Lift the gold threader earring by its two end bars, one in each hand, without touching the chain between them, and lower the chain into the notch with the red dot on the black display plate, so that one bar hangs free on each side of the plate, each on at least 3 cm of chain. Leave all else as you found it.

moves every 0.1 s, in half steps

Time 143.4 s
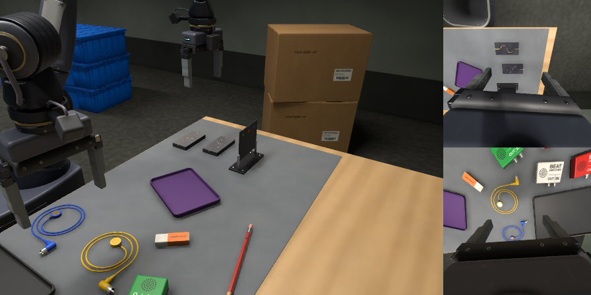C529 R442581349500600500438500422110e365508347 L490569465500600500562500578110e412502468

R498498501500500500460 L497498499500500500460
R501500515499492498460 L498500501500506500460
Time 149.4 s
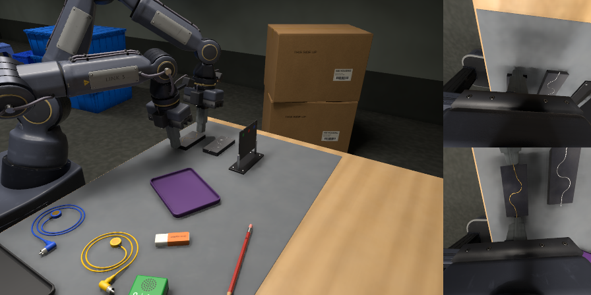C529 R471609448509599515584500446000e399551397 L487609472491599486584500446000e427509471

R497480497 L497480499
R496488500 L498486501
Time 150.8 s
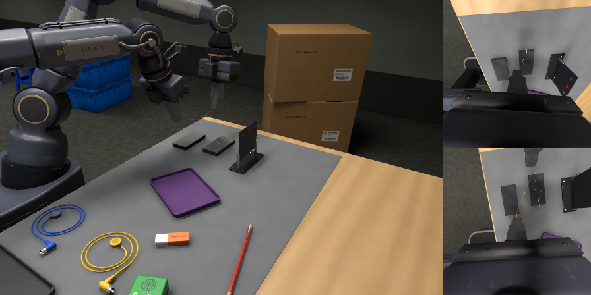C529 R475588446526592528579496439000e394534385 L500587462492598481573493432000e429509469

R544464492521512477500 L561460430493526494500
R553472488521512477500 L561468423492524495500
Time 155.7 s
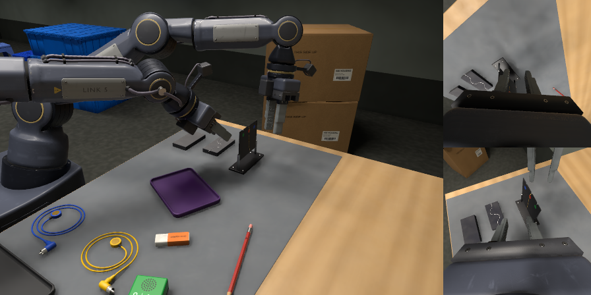C529 R501590429557570542562496422047e400539369 L535590434493597479536483408040e461538454

R454442479 L529452519500496483537
R457448482 L525454516499498485500
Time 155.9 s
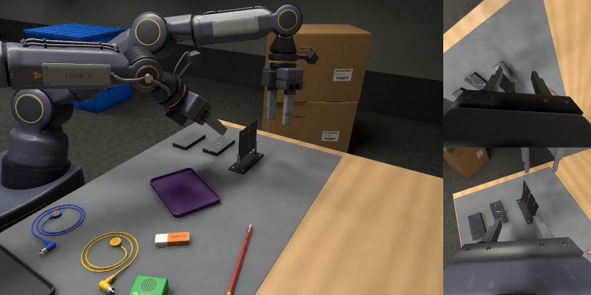C529 R496584427557570542562496422070e395532365 L538584436499598479536480409069e461537454

R475468490 L514474510
R490488497 L503492503501500497500
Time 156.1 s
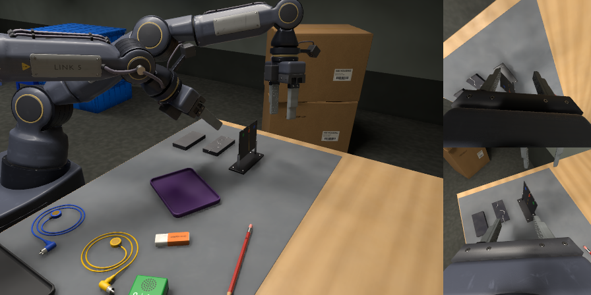C529 R494581426557570542562496422070e393529363 L539582437501598478536479409070e462539453

hold
hold
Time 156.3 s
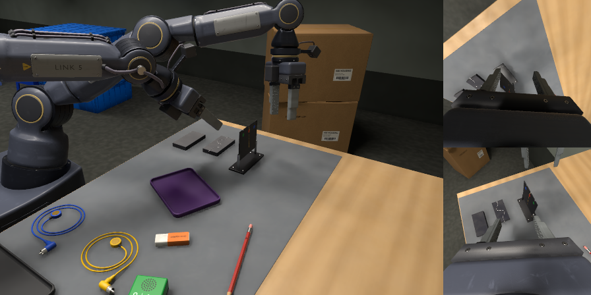C529 R494581426557570542562497422070e393529363 L540582437501598479535480409070e462539453

hold
hold
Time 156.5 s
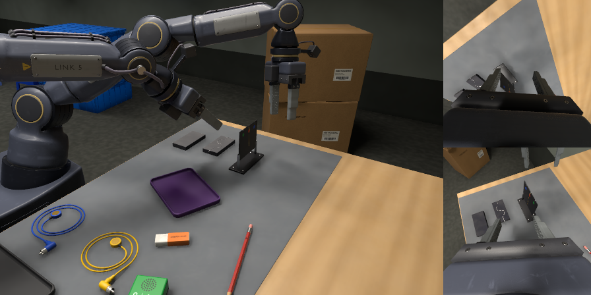C529 R494581426557570542562497422070e393529363 L540582437501598479535480409070e462539453

hold
hold
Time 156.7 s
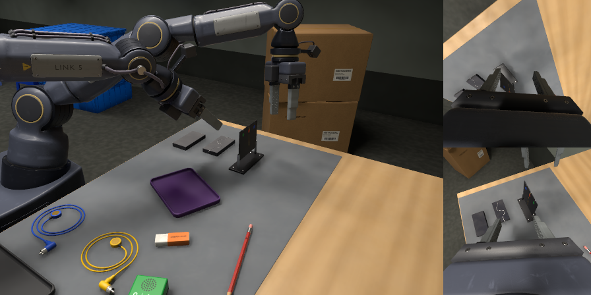C529 R494581426557571542562497422070e393529363 L540582437501598479535480409070e462539453

hold
hold
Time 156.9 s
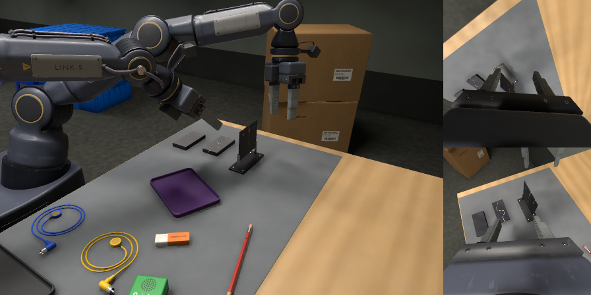C529 R494581426557571542562497422070e393529363 L540582437501598479535480409070e462539453

hold
hold
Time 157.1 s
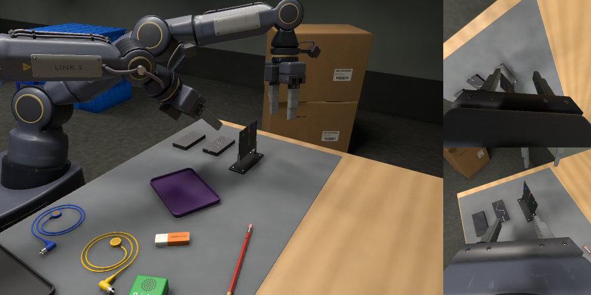C529 R494581426557571542562497422070e393529363 L540582437501598479535480409070e462539453

hold
hold
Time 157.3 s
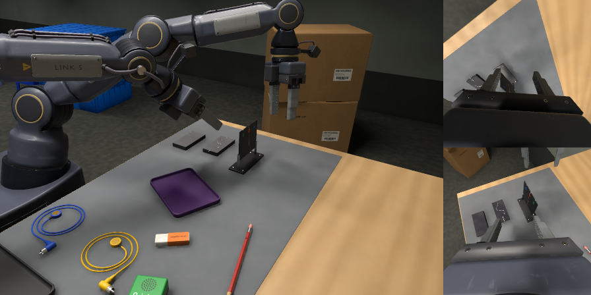C529 R494581426557571542562497422070e393529363 L540582437501598479535480409070e462539453

done
